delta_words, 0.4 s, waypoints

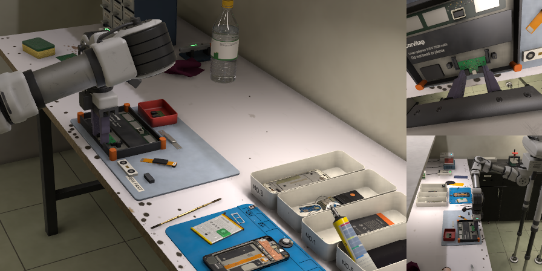R -208 767 1424, 0 100 0, 49 0 -87, 37. Camera 1596, 2 47 88, 100 -5 0

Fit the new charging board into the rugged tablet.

R down 5 close 10
